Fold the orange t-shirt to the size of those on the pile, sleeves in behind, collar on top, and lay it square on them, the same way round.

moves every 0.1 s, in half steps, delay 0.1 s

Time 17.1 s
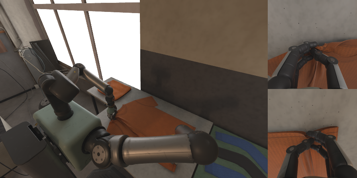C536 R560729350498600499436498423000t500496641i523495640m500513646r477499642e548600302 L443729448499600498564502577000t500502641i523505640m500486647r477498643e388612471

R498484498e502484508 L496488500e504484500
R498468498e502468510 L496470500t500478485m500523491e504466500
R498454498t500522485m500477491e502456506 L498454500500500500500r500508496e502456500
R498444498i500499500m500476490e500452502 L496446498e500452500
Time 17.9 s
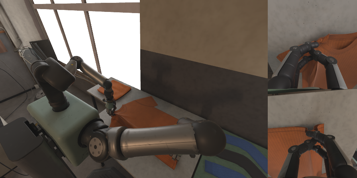C536 R560712350498600498436498423000t500504638i523492639m500513648r477495640e547583302 L443712448499600498564502577000t500499640i523508639m500484648r477501642e388595471

R498462500t500516488i500498500m500475489r500495498e504462510 L498464500e504462500
R498476498t500517488e506476512 L496478500e506476500
Re504494506 Lm500526489r500506497
Rm500474489
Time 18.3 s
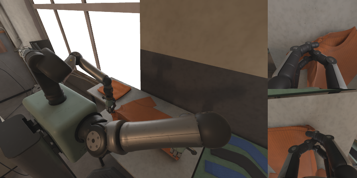C536 R561707350498600498436498423000t500504639i523491639m500513648r477495641e548577302 L443707448498600498564502577000t500498639i523508639m500484648r477504641e389590471

Rt500517488 Lt500481487i500501500
Rt500518487i500499499m500474488r500495497 L498496500r500504498
Rm500474488r500494497 Lm500527489
Li500501500r500505498
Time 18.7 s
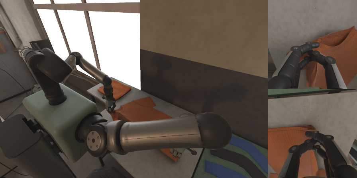C536 R561706350498600498436498423000t500504639i523490639m500513649r477494641e548578302 L443707448498600498564502577000t500494638i523509639m500483649r477504641e388590471

Ri500499500 Lm500528488
Li500501500
Rm500473488 Lt500484488m500528488
Rr500499500
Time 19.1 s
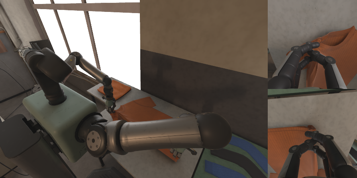C536 R561707350498600498436498423000t500504639i523489639m500513649r477489638e548578302 L443707448498600498564502577000t500494638i523510639m500484649r477506641e388590471

Rt500518486 Lr500504498
Rt500519486i500499500m500472487 Li500501500r500504498
Rr500499500 Lt500484488m500529487
Ri500498500m500471487
Rt500520485m500470487r500498500 Lt500483488i500501499r500504498
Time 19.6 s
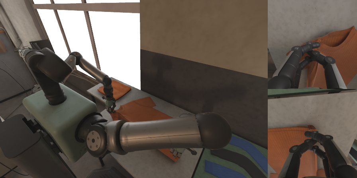C536 R561707350498600498436498423000t500505640i523488639m500514650r477488639e548578302 L443707448498600498564502577000t500494638i523511639m500483650r477507640e388590471

Lm500530487
Rt500521484i500498499m500469486r500498499 Li500501500r500505498
Ri500498499m500467485r500498499 Lt500482487i500501500m500531487
Rt500523483m500467485 Li500502500m500532486
Lt500482486r500505497
Ri500499500r500499500 Lt500481485i500502499m500533485r500506497
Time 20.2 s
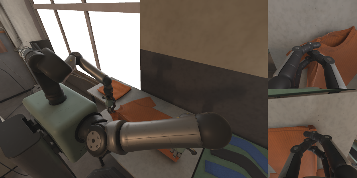C536 R561706350498600498436498423000t500505642i523486638m500515651r477486638e548578302 L443707448499600498564502577000t500493640i523513639m500482651r477508641e388590471

Rm500466485 Lm500534485
hold
Li500501500
hold
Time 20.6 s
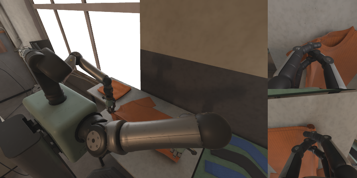C536 R561706350498600498436498423000t500505642i523485638m500516651r477485638e548578302 L443707448498600498564502577000t500493640i523514638m500482651r477513639e388590471

Lt500480484m500535485
hold
hold
hold
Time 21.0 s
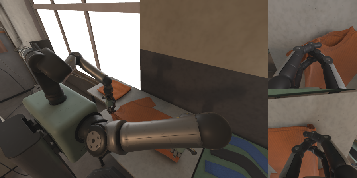C536 R561706350498600498436498423000t500505643i523485638m500516651r477485638e548578302 L443707448498600498564502577000t500494641i523514638m500481651r477513638e388590471

hold
Rt500522481m500465484
hold
hold
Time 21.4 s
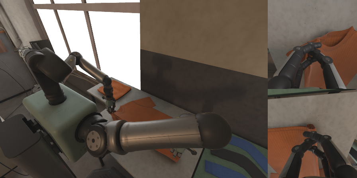C536 R561706350498600498436498423000t500505642i523485638m500516651r477485638e548578302 L443707448498600498564502577000t500493641i523515638m500481651r477513638e388590471

hold
hold
hold
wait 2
R498492500 L498494500
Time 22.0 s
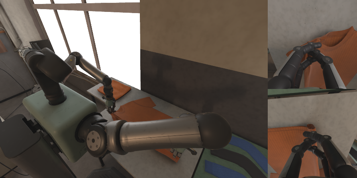C536 R561706350498600498436498423000t500505643i523485638m500516651r477485638e548578302 L443707448498600498564502577000t500493641i523515638m500481651r477513638e388590471

R498486500 L498486500
R498480500 L498480502i500501500
R498476502500500498500 L498476502502500498500
R500470502502500498500 L500472502
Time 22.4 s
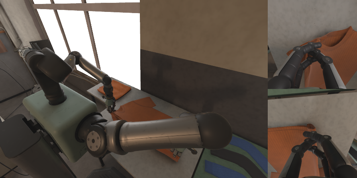C536 R561704350499600499436498423000t500505643i523485638m500516651r477485638e547576301 L443704449499600498564502577000t500493641i523515638m500481651r477513638e387587471

R502464502502500498500 L500466504502500498500
R500460502502500498500 L500460504502500498500
R500454504502500498500 L500456504502500498500t500480483
R502450504502500498500 L500452504504500498500m500536484e492464490
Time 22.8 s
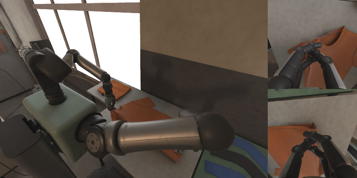C536 R561696351500600500436500423000t500504643i523485638m500516651r477485638e544572297 L444696450500600500564500577000t500493641i523515638m500481651r477513638e384583470

R502446502502500498500 L500448504
R502444502504500498500 L502444504502500498500
R502442502 L502442504504500498500
R500442504502500496500 L498444504504500498500
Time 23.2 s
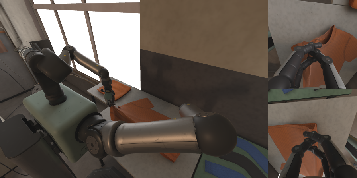C536 R563685352501600503436503423000t500505643i523485638m500516651r477485638e540567292 L445685451502600502563497577000t500494641i523515638m500481651r477513638e381575467

R500442504502500496500 L500442504504500498500
R500444502504500498500 L498444504502500498500
R500444500504500498500 L500444504502500498500
R500442500502500496500 L498444502504500498500
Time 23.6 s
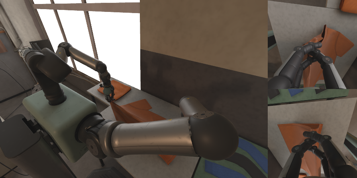C536 R563672353503600506437507423000t500505643i523485638m500516651r477485638e535562287 L445672452504600505563494577000t500493641i523515638m500481651r477513638e377569465

R498442500502500498500 L498444500504500498500e484466484
R498444502504500498500 L498444500504500498500e486468484
R498442500 L498444500504500498500e484472486
R498444498502500496500 L496446500504500496500e482474484
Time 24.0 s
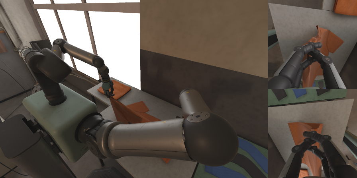C536 R564660354505600508437510423000t500504643i523485638m500515651r477485638e530557284 L446660452505600508563490577000t500493641i523515638m500481651r477513638e373562462

R498444498504500496500 L496444500
R496442496504500496500 L496442498504500498500
R496442498504500496500 L496444498504500496500
R496442498504500498500 L496444498504500496500
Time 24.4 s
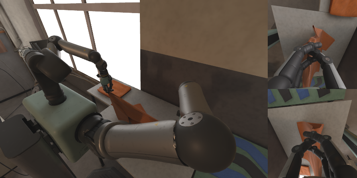C536 R564648353508599511437514424000t500505643i523485638m500515651r477485638e525553279 L446648452508599511563487576000t500494641i523515638m500481651r477513638e369557458

R496444498504500498500 L496444500506500498500e484464474
R496444498504500496500 L496444498506500498500e484454464
R496444498504500496500 L496444498504500496500e482464468
R496442496504500496500 L494444498504500496500e482476476
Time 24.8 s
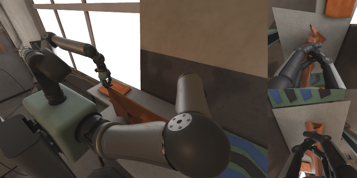C536 R564636353510598514437517424000t500504643i523485638m500515651r477485638e519550276 L445636452510598515563482576000t500493641i523515638m500481652r477513638e365549451

R496442498504500496500 L494444498504500496500e484480480
R496442498506500496500 L494442498504500498500e486480480
R496444498 L494444498504500498500e488482478
R496442496504500498500 L496442496506500496500e488482478
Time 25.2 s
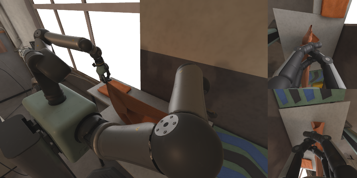C536 R563624353513598518438522425000t500504643i523485638m500515651r477485638e514547274 L445624452513598517562478575000t500493641i523515638m500481652r477513638e361544446

R496442496504500496500 L496444496506500496500e488482478
R494442496504500496500e492500492 L494446496504500498500e488480476
R494446496504500496500 L492446496504500498500e488476468
R494450496504500498500 L494448496504500498500e486472462
